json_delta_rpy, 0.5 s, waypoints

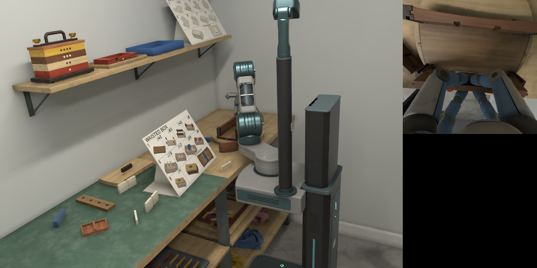R 386 -451 122, -5 1 -100, -65 -76 3, 20, tips 0 -18 156, 15 0 155, 0 21 157, -17 0 156. Base. Camera -485 1410 817, 50 -79 -35, -86 -51 -9

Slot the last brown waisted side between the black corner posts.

{"arm": {"position": {"x": -0.3, "y": 0.5, "z": -12.2}, "grip": 0.03, "thumb": {"thumb_x": 0.0, "thumb_y": 29.6, "thumb_z": -18.9}, "index": {"index_x": -37.9, "index_y": 0.0, "index_z": -31.6}, "middle": {"middle_x": 0.0, "middle_y": -44.5, "middle_z": -33.8}, "ring": {"ring_x": 40.8, "ring_y": 0.0, "ring_z": -33.9}}}
